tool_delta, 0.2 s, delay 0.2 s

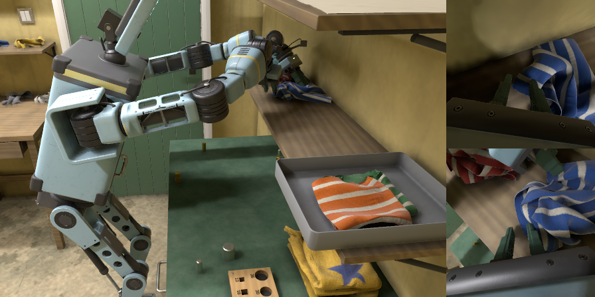R 179 438 1304, 29 82 50, 87 -1 -50, 24. L 319 441 1370, 55 75 -37, -50 -6 -87, 33. Base. Camera 1600, 0 47 88, 100 0 0

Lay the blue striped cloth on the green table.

R499500504499501501500 L499499503499501500500 B500500500
